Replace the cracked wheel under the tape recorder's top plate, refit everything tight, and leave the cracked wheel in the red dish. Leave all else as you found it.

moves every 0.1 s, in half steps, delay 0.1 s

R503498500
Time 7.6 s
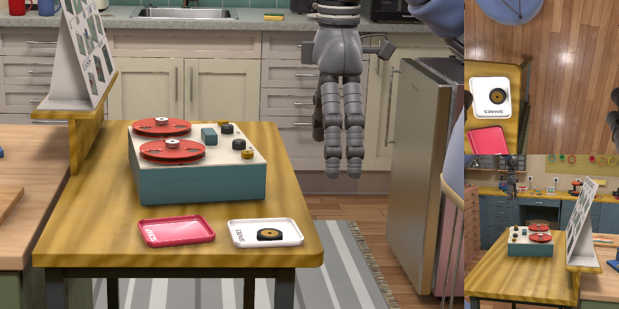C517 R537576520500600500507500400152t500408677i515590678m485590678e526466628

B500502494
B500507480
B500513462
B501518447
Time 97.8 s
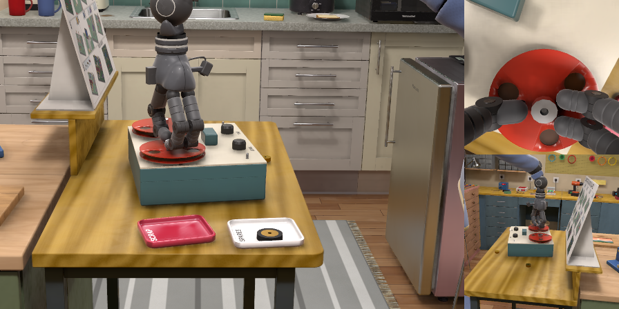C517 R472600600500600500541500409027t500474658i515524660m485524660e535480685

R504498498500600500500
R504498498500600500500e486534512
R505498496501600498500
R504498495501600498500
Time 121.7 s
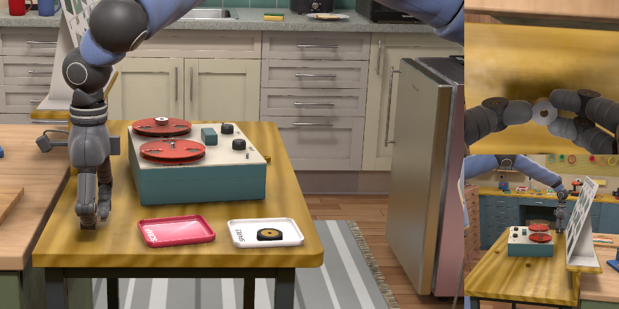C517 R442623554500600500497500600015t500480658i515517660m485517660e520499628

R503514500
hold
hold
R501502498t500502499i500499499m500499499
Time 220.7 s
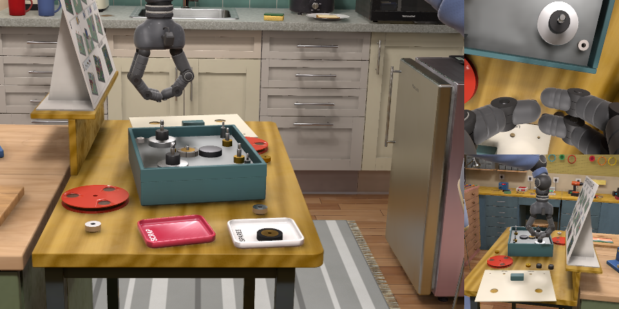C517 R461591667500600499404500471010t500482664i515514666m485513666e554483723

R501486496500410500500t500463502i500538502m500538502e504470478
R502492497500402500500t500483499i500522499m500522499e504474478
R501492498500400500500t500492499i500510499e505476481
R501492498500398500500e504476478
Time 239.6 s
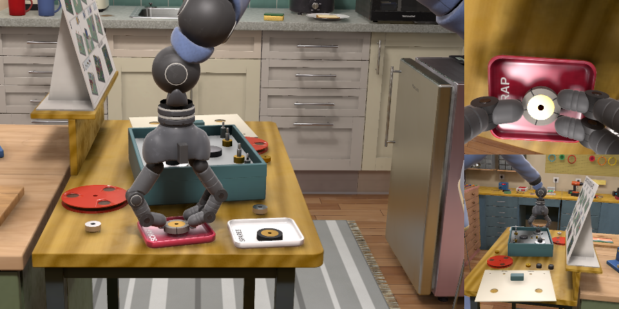C517 R478621551500600500595500530033t500470659i515525660m485525660e528481637

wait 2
R503502500
R503506500
R501508498
R501506498
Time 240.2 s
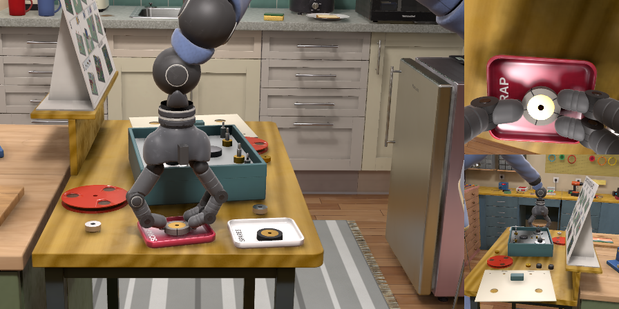C517 R478622551500600500595500530033t500470659i515525660m485525660e528481637

R501504498
R503498500
hold
hold
hold
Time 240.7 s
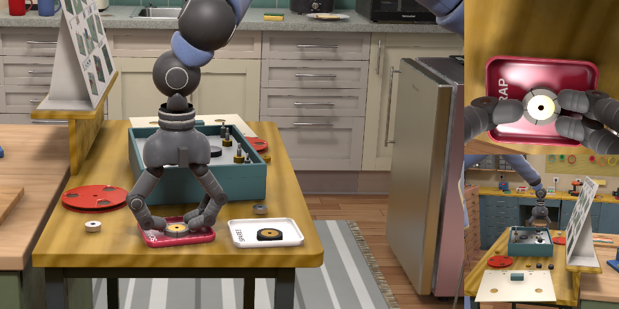C517 R478622551500600500595500530033t500470659i515525660m485525660e527482637

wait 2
R501496498t500506498m500496499
Rt500502499i500498499m500498499
R501494498t500499500i500501500m500501500
R503492500t500498500i500502500m500502500
R503474500t500496500i500504500m500504500
R506456499500502500500t500493500i500509500m500508500
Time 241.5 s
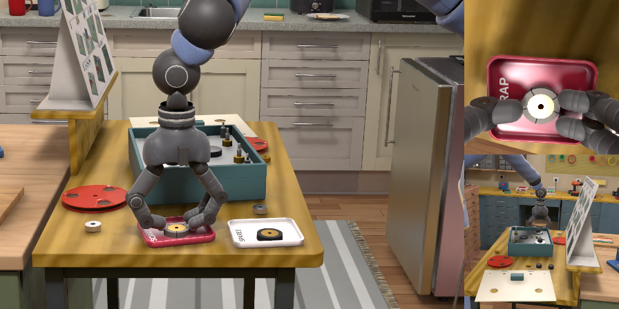C517 R478621551500600500595500530035t500469659i515526660m485526660e528482637

R525438497500504500500t500495500
R550436493500506500500t500498500m500505500
R577454488502506501500
R597478486500508500500e514478511
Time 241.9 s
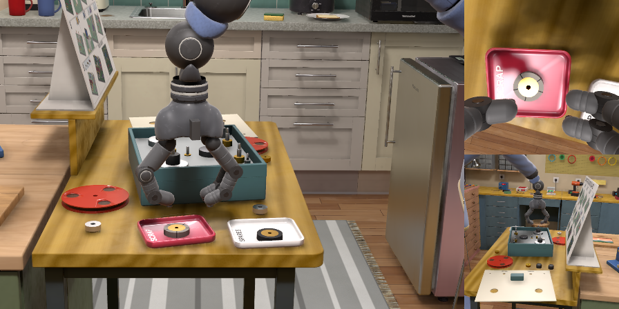C517 R485609550500600500596500527048t500464659i515534661m485534660e532475640

R605494485501510498500e510486510
R604498486501512498500e504494508
R599506485501512498500e499502504
R588512487500510497500e496506502
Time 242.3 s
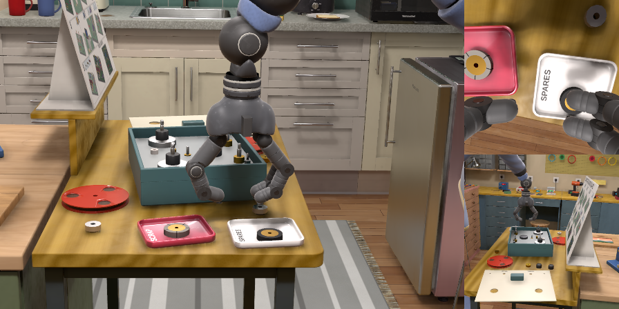C517 R506608548499600500598501520048t500464659i515534661m485534660e535471642

R563522490500508497500
R535526494500506497500
R514520495
hold
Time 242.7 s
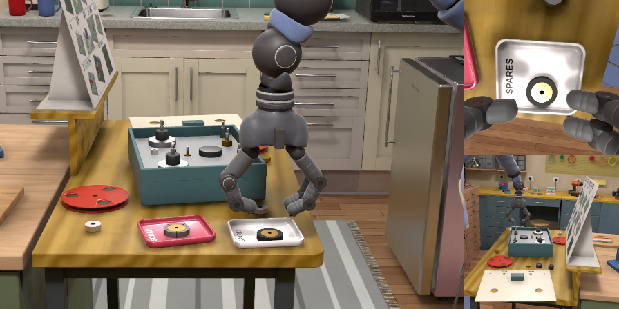C517 R518613546500600500599500514048t500464659i515534661m485534660e533472642

R503498500500500500500
R503498500
R501500498t500502500i500498500m500498500
R500512500i500499499m500498499
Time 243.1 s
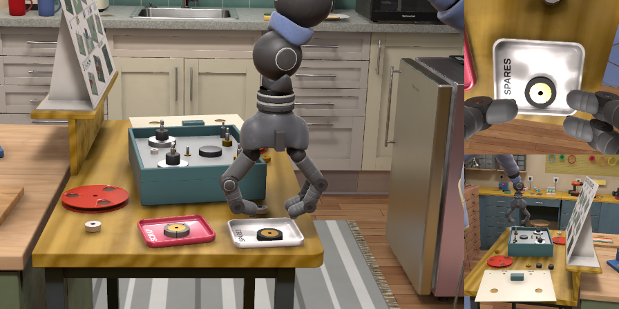C517 R518613546500600500599500514048t500464659i515534661m485534660e533473642

R500526503i500498500m500498500
R500532503t500501499i500499499m500498499
R500530500t500501500i500499500m500499500
R501524498m500501500
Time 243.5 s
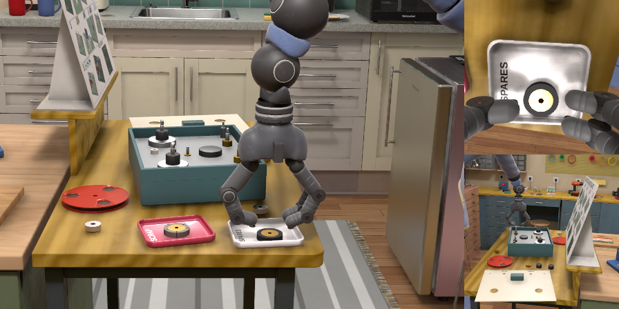C517 R517619547500600500599500514044t500466659i515533660m485532660e531476642

R503518500m500501500
hold
R501500498
hold
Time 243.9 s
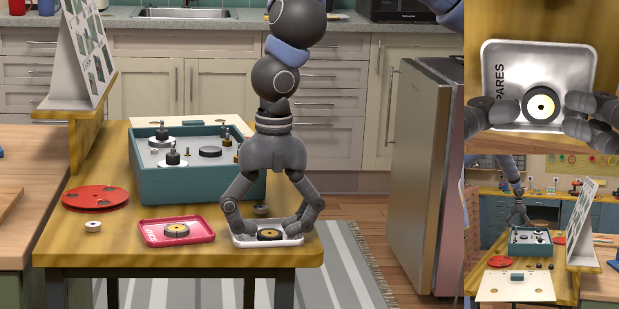C517 R517622547500600500599500514043t500467659i515532660m485532660e529479641

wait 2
R501502498
R501504498
R503504500
R503502500
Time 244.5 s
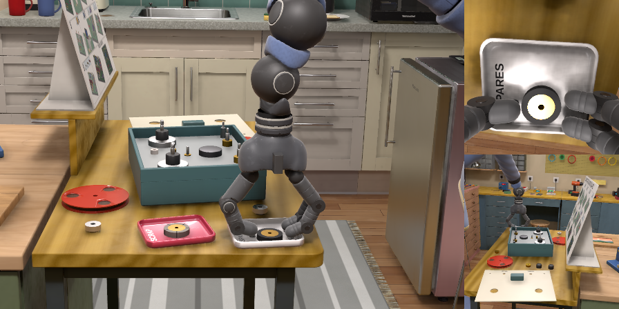C517 R517623547500600500599500514043t500467659i515532660m485532660e529479640

hold
R501500498
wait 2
Rt500505500i500496500m500496500
Rt500506500i500495500m500495500
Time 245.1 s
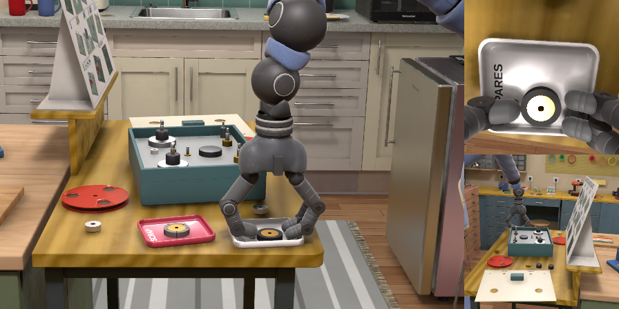C517 R517623547500600500599500514043t500467659i515532660m485532660e529480640

Ri500495500
Rt500503500i500495500m500495500
Rt500498500i500501500m500495500
Ri500501500
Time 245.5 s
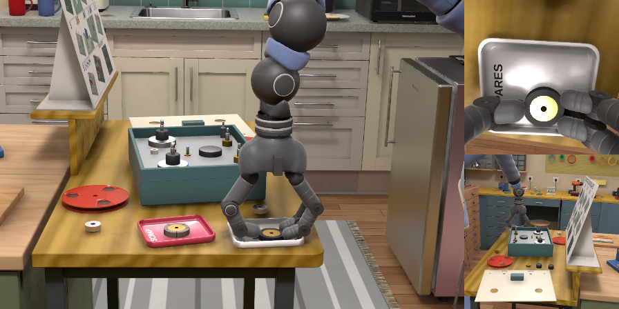C517 R517623547500600500599500514033t500472659i515528660m485527660e529480640

Rt500500499i500499500m500500499
Rt500504498i500496499m500500499
Rt500503499i500497499m500501500
Rm500499500
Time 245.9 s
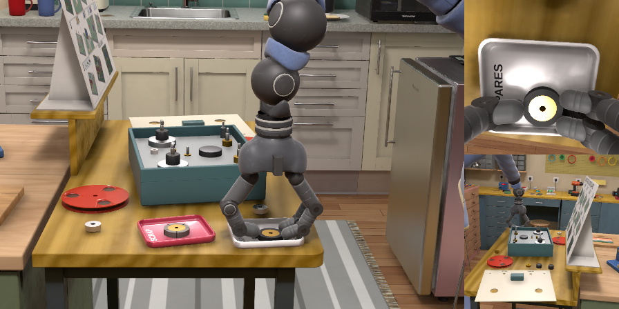C517 R517623547500600500599500514033t500471658i515527660m485526659e529480640

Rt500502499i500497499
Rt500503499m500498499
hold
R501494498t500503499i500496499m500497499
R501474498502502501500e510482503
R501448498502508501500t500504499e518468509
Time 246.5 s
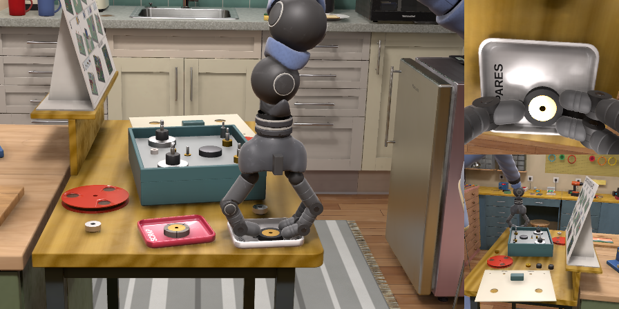C517 R517623547500600500599500514032t500472658i515527660m485526660e529479640

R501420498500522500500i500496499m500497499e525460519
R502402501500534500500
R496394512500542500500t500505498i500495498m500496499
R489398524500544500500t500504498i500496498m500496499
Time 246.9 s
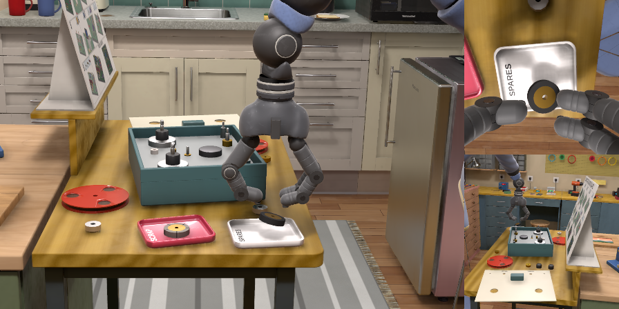C517 R517606547500600500600500496027t500475657i515524659m485524659e534471644

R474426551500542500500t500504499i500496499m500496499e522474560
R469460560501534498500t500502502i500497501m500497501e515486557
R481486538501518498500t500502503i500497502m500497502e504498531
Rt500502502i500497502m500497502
